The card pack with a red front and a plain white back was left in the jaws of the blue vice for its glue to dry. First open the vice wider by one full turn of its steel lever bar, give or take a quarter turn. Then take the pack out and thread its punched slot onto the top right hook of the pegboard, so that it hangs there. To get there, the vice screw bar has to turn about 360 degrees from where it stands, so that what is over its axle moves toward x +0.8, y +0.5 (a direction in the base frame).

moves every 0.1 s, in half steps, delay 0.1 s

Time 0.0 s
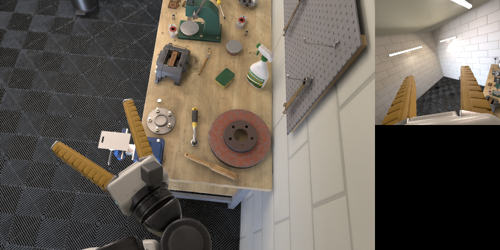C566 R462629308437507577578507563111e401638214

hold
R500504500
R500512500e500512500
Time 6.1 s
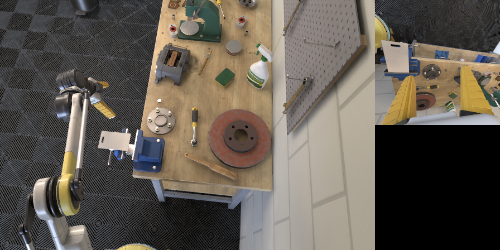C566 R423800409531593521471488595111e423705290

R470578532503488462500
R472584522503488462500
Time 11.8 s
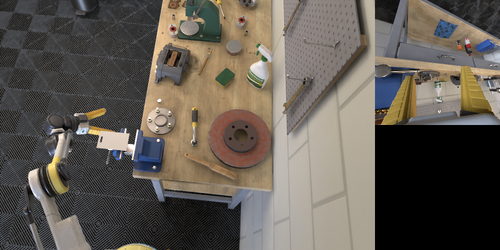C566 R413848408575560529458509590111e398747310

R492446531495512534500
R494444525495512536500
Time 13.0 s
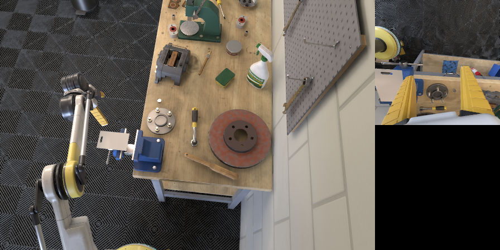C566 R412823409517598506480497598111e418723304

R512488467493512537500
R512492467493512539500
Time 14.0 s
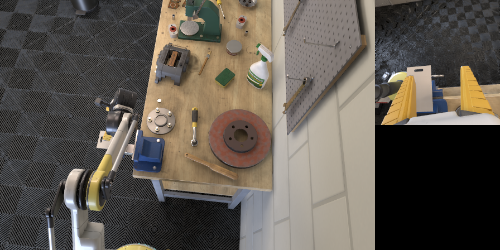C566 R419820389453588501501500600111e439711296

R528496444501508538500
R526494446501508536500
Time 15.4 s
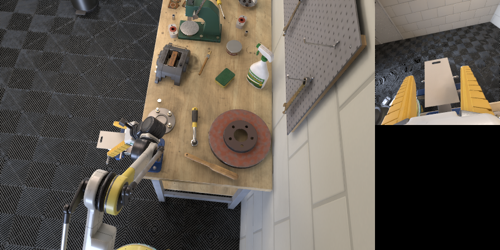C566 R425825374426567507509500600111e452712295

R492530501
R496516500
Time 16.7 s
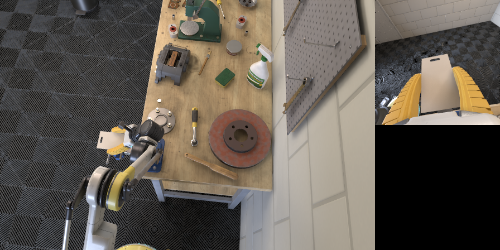C566 R423830374426567508510500600078e452715298

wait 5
R500496500
R500484500e500486500
R500468500e500470498
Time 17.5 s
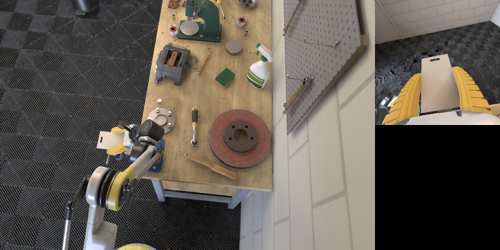C566 R423829374426567507510500600078e452714298

R500454500e500456498
R502448500e500450496
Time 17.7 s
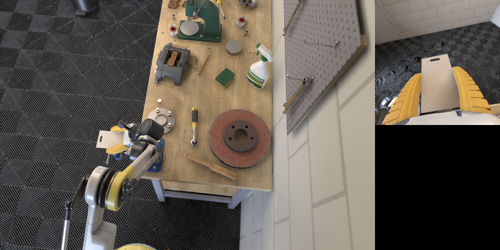C566 R423825374426567507510500600078e452710297

R502450500e500452498
R500454500e500456498
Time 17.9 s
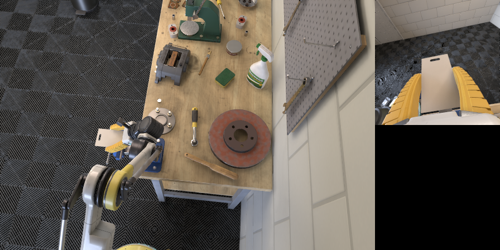C566 R423820374426567507510500600078e452704297

R500462500e500462502
R500462500e500462502
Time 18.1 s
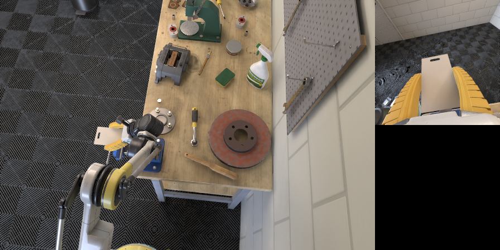C566 R423816374426567508510500600078e452702297

R500462500e500462502
R500462500e500462502
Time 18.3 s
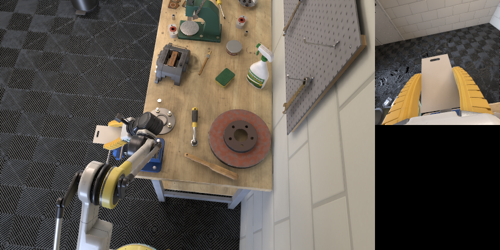C566 R423811374426567507510500600078e452696297

R500462500e500460502
R500466500e502462506
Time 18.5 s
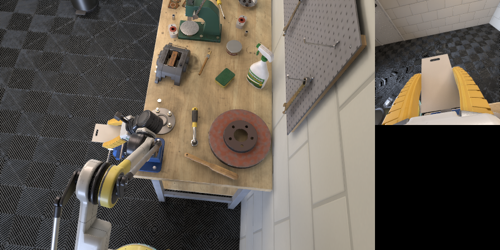C566 R423807374426567508510500600078e452692297

R500478500e503474508
hold
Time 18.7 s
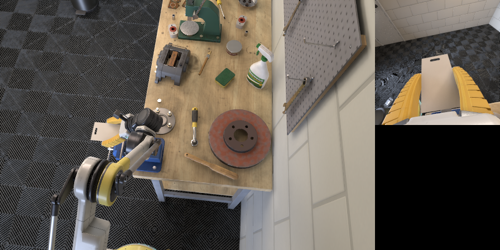C566 R423804374426567508510500600078e452689298

hold
R500500500
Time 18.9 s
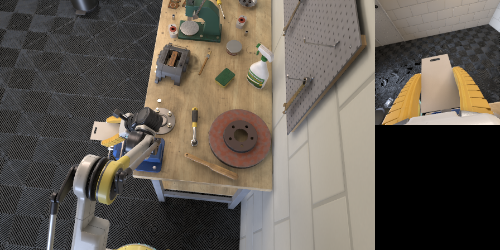C566 R423804374426567508510500600078e452689298

hold
hold
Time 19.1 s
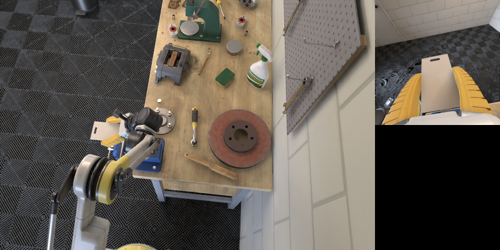C566 R423804374426567508510500600078e452689298

R510490503502506500500
R521482507506512500500
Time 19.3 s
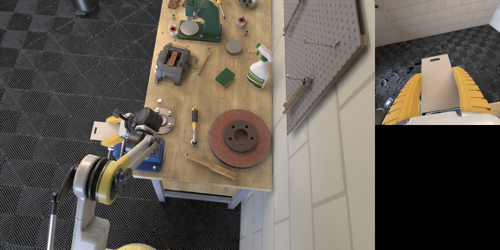C566 R424803375426567509511499599078e452689297

R537468511512520501500
R549460514516528503500
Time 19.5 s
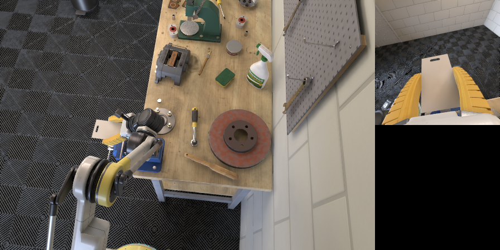C566 R426801375427567513515497599078e453687296

R557452518520534503500
R560450520520534501500
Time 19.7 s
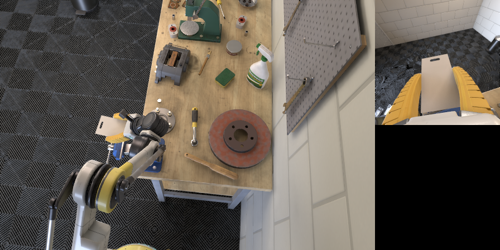C566 R433796378429564529529489595078e455682290

R560450520520536501500
R560452522520536503500
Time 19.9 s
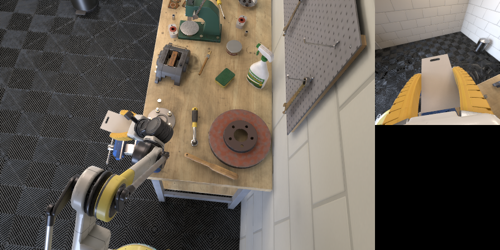C566 R439790380433562541540483590078e456678285

R562452520520536503500
R564450519520536501500
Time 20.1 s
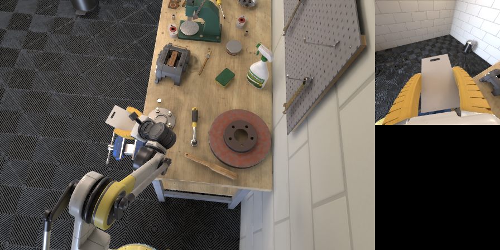C566 R444787381437558551549478585078e456677283

R560450520520536501500
R560448520522536500500
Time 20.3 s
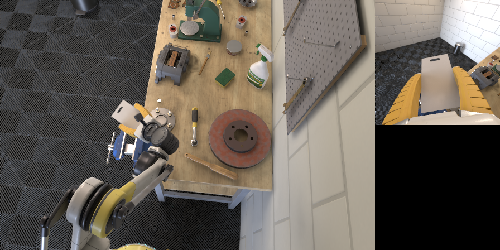C566 R451781383444554563559473576078e457674279

R562448520522536500500
R564446519522536502500
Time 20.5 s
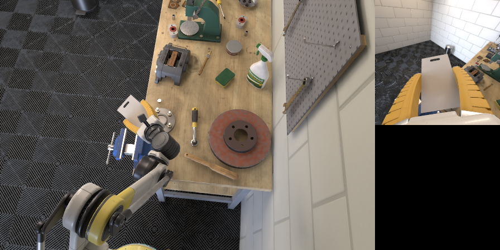C566 R459775386455548575570467563078e456670274

R564446519520536503500
R561446518520536503500
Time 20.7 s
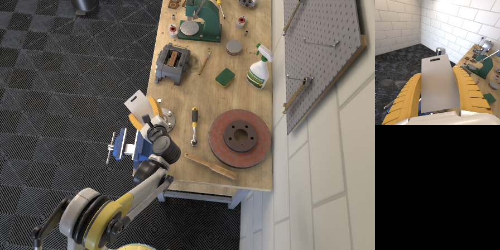C566 R464770387462543582576464554078e456669272

R563444517522536500500
R565444515522536500500
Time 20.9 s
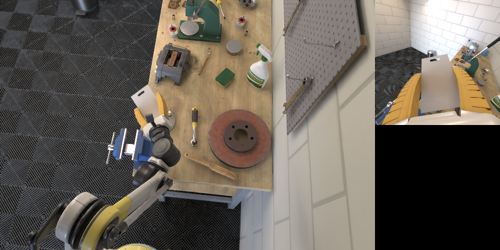C566 R470765389472537589582461542078e455668270

R567444515520536503500
R567444513520536503500
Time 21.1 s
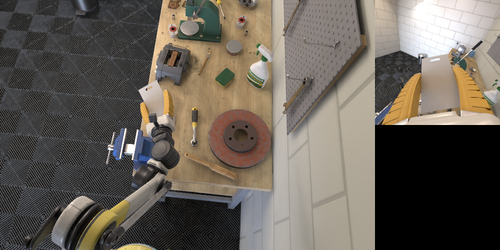C566 R479757391487529595588459525078e454666267

R567442511522536500500
R567440509522538500500
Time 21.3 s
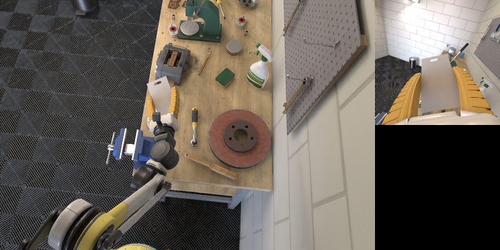C566 R485753392496524597590458514078e454665266

R567442509520538503500
R571442507520538503500
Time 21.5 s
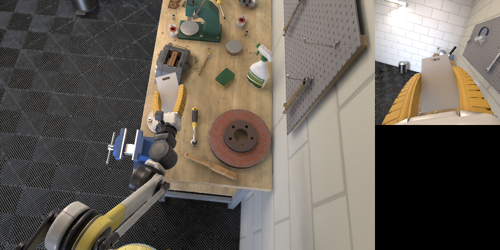C566 R493745393512515598591459495078e452664264

R569444505520536503500
R569444505520538501500
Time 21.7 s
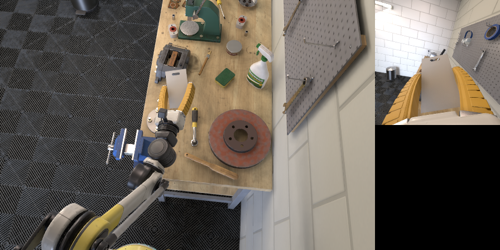C566 R501740393524509597590460482078e451664263

R569444505518538501500
R568444503518538503500
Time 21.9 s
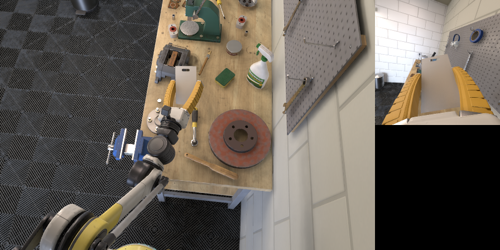C566 R506735394533504594588462471078e451664263

R568444501518538503500
R566446501516540503500
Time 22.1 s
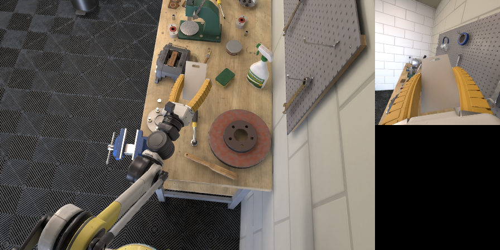C566 R514729393545499589583465457078e450663263

R562448503516540503500
R562452503516538503500
